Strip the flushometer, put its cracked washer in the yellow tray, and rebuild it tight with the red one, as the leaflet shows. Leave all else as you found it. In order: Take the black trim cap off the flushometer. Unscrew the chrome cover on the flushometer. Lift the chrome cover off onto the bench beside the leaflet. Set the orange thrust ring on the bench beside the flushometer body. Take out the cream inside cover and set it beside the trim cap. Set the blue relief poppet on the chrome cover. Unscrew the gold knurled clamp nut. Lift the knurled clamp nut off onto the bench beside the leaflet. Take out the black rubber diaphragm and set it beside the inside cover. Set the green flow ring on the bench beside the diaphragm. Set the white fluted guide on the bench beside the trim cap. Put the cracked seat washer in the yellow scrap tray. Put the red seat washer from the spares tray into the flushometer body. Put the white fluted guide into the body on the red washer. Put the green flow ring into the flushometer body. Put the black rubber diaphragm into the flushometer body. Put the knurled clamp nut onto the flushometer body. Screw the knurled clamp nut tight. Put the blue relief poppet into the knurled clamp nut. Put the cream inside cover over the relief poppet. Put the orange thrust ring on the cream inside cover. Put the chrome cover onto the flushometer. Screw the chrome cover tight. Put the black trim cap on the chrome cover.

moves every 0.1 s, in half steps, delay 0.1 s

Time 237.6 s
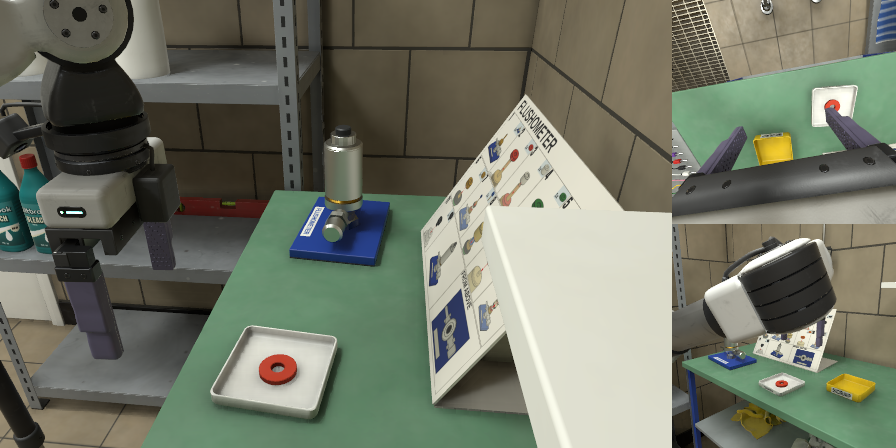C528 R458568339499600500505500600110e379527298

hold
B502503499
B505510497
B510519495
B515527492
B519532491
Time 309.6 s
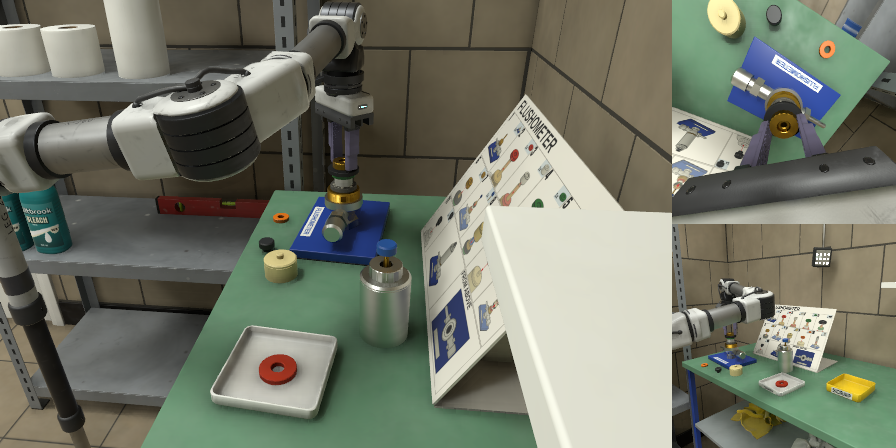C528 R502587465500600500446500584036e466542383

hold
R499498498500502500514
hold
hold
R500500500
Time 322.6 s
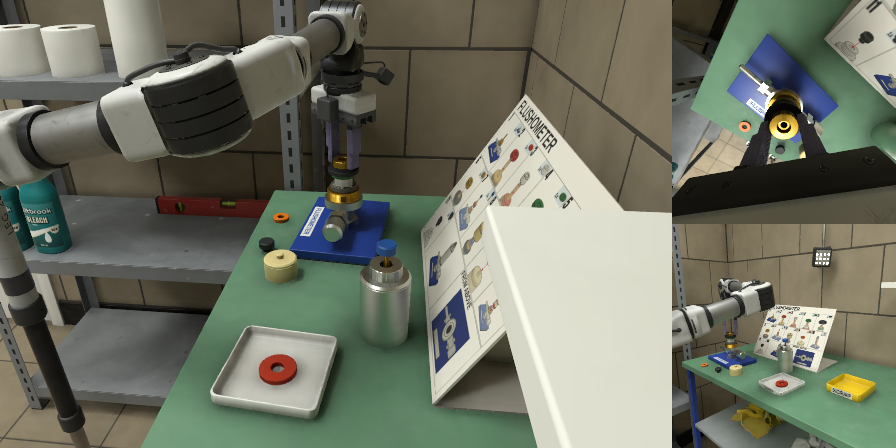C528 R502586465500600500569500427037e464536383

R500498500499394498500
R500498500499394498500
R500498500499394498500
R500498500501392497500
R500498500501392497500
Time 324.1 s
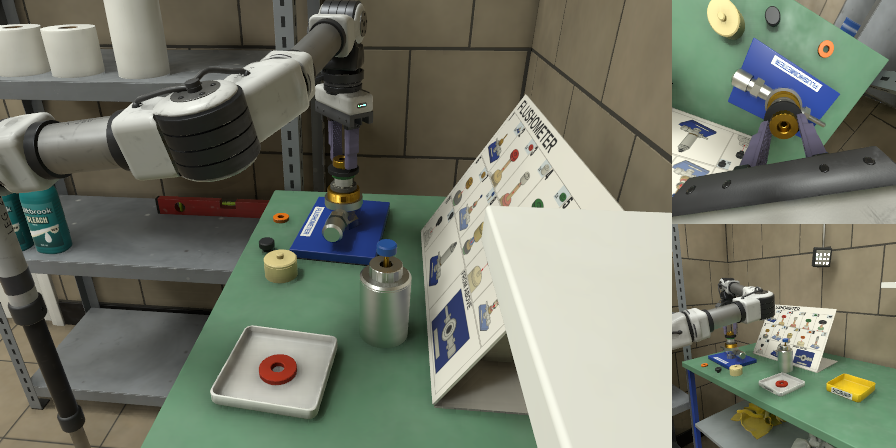C528 R502586465500600500443500582037e466542383

hold
R500498500500500500513
hold
hold
hold
R499502498500504500500
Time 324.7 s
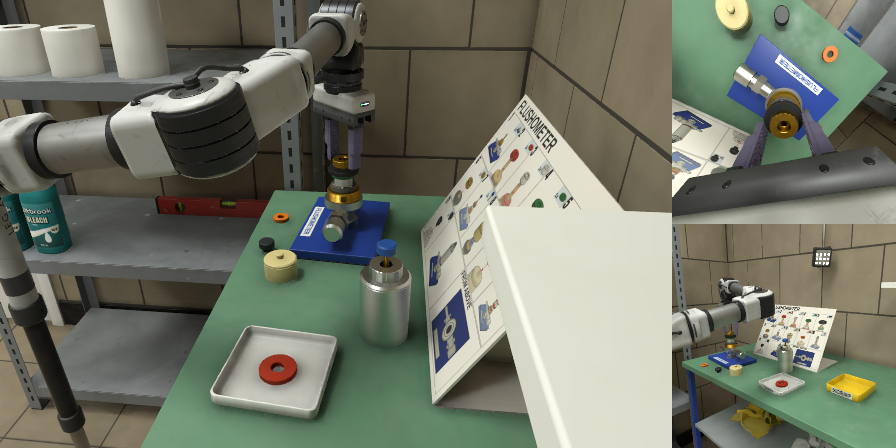C528 R502586465500600500439500579050e466542383

R499502498500516500500
R500500500500536500500
R500500500500568500500
R500500500500596500500
R500500500501608502500
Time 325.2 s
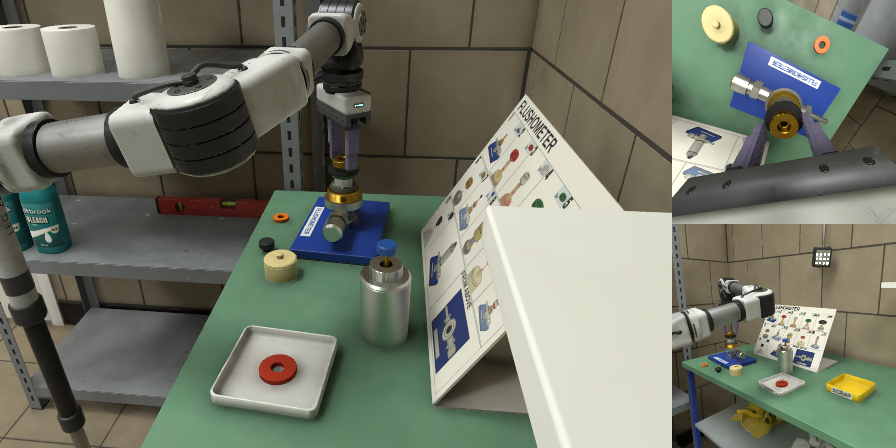C528 R502586465500600500456500590050e465541383

R500500500501612502500
R500500500501612502500
R500500500500612500500
R500500500502612499500
R500500500503612501500
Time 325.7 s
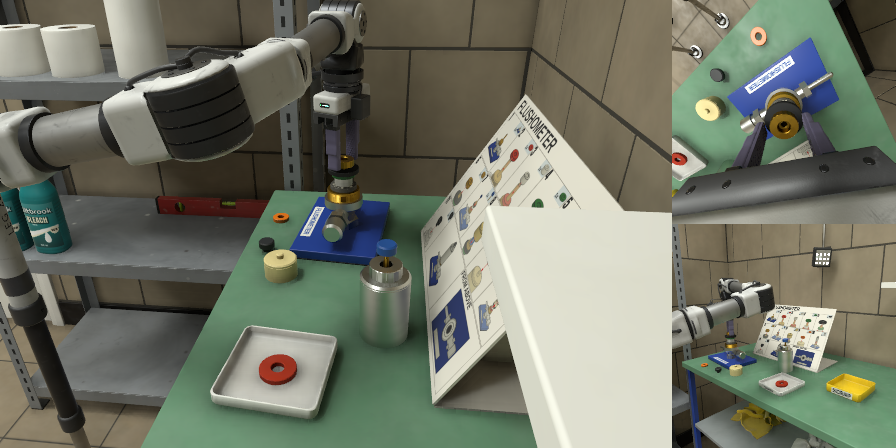C528 R502586465500600499561501580050e465536383

R500500500501612502500
R500500500501612502500e498488501
R500500500500612500500
R500500500500612500500
R500500500502612499500
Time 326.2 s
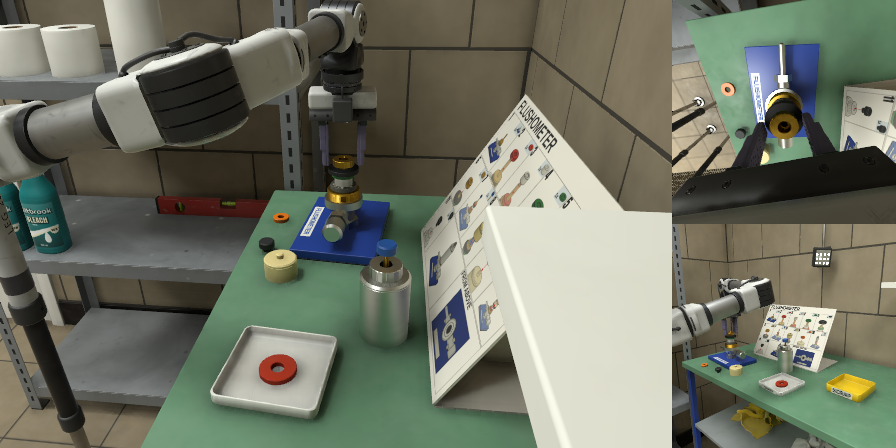C528 R502586465500600499599500488050e464532383

R500500500503612501500
R500500500501612502500
R500500500501612502500
R500500500500612500500e498496501
R500500500500612500500e502508499
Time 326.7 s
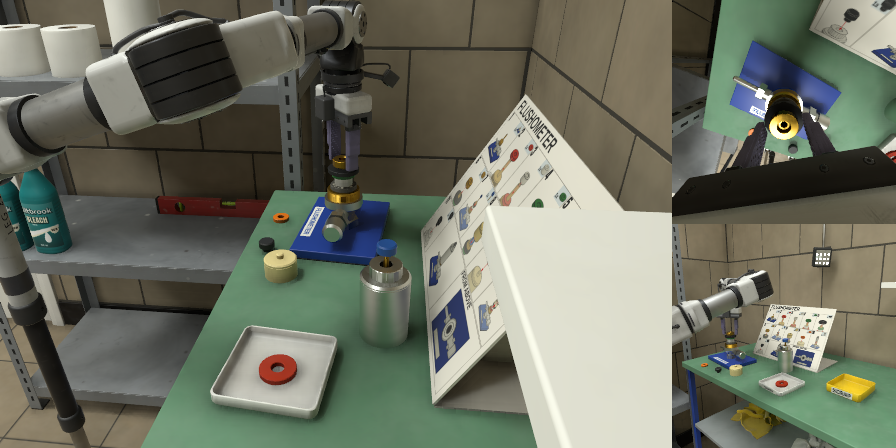C528 R502586465500600500540500408050e462527384

R500500500501612502500
R501498502501612502500e499500498
R500498500500612500500e502506499
R500502500500612500500
R500500500500612500500e500500500
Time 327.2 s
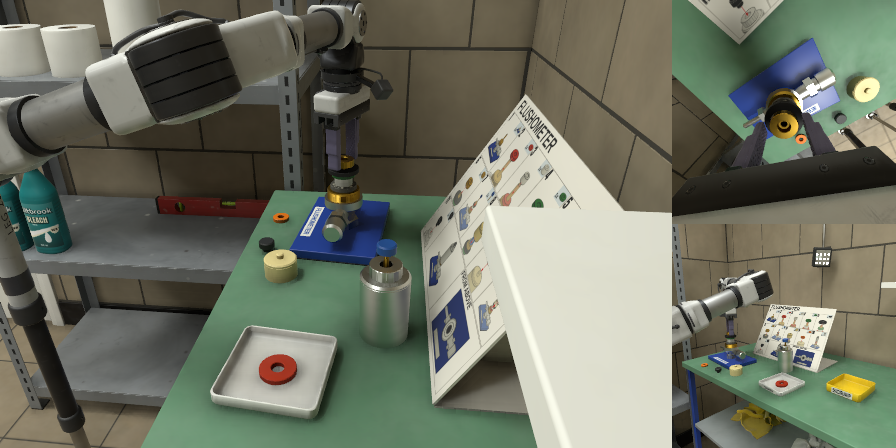C528 R502586465500600500449500414050e462528384

R500500500501604502500e502506499
R500502500501566502500
R500500500500524500500
hold
R500500500500500500476
